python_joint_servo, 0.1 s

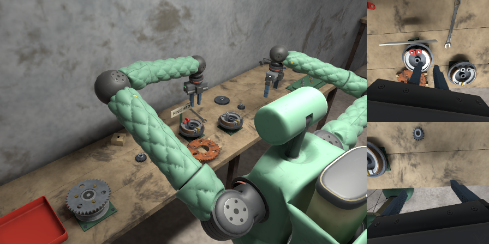R joints 115 88 -94 124 -78 106 -157, 529 -522 996, 0 0 -100, 27 -96 0, 110. L joints 121 15 -108 101 119 -76 65, 678 -126 989, -1 0 -100, -20 -98 0, 27. Torso joints 489. Camera -269 660 1777, 64 -48 -59, -60 -80 0
right.servo_j([2.009, 1.535, -1.643, 2.168, -1.357, 1.856, -2.748])
right.gripper.move(0.110)
left.servo_j([2.111, 0.266, -1.890, 1.758, 2.071, -1.333, 1.142])
left.gripper.move(0.027)
torso.move(0.489)

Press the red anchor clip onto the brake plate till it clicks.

right.servo_j([2.009, 1.534, -1.643, 2.168, -1.357, 1.857, -2.748])
left.servo_j([2.108, 0.330, -1.908, 1.734, 2.063, -1.363, 1.073])
